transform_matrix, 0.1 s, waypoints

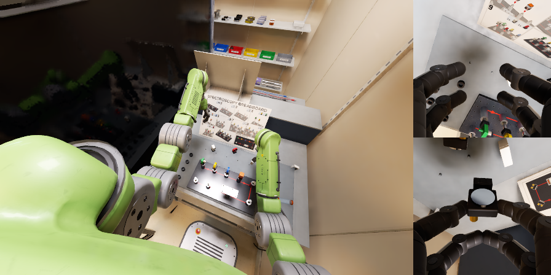R 592 -125 150, 39 -23 -89, 50 87 -1, 26, tips 18 -20 146, 18 22 146, -18 5 141, -18 -5 141. L 633 297 224, 0 0 -100, 41 -91 0, 37, tips 18 27 146, 18 -26 146, -18 -26 146, -18 26 146. Base. Camera 105 30 813, 56 23 -80, 39 -92 0
right matrix: -0.772 0.499 0.394 0.592 0.440 0.867 -0.234 -0.125 -0.458 -0.007 -0.889 0.150; gripper: 0.026; thumb: 0.018 -0.020 0.146; index: 0.018 0.022 0.146; middle: -0.018 0.005 0.141; ring: -0.018 -0.005 0.141
left matrix: 0.911 0.413 -0.002 0.633 0.413 -0.911 0.001 0.297 -0.002 -0.002 -1.000 0.224; gripper: 0.037; thumb: 0.018 0.027 0.146; index: 0.018 -0.026 0.146; middle: -0.018 -0.026 0.146; ring: -0.018 0.026 0.146
base: 0.000 0.000 0.000

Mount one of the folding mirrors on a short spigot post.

right matrix: -0.748 0.545 0.378 0.495 0.479 0.838 -0.260 -0.120 -0.459 -0.013 -0.889 0.149; gripper: 0.012; thumb: 0.019 0.001 0.137; index: 0.018 -0.009 0.133; middle: -0.018 -0.008 0.135; ring: -0.018 0.007 0.135
left matrix: 0.909 0.416 0.004 0.633 0.416 -0.909 0.010 0.296 0.008 -0.007 -1.000 0.224
